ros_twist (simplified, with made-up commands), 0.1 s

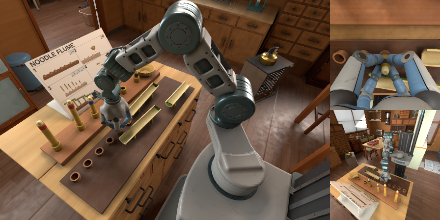R 540 11 66, 2 0 -100, -69 -72 -1, 18, tips 0 -18 158, 18 0 158, 0 19 158, -19 0 158. Base. Camera 153 318 694, 31 -59 -74, -85 -53 6

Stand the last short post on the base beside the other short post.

twist: {linear: {x: 0.000, y: 0.000, z: 0.054}, angular: {x: 0.00, y: 0.00, z: 0.00}}
gripper: {position: 0.001}
thumb: {thumb_x: 0.000, thumb_y: 0.048, thumb_z: -0.031}
index: {index_x: -0.065, index_y: 0.000, index_z: -0.054}
middle: {middle_x: 0.000, middle_y: -0.071, middle_z: -0.053}
ring: {ring_x: 0.070, ring_y: 0.000, ring_z: -0.054}
cmd_vel: {linear: {x: 0.000, y: 0.000}, angular: {z: 0.00}}
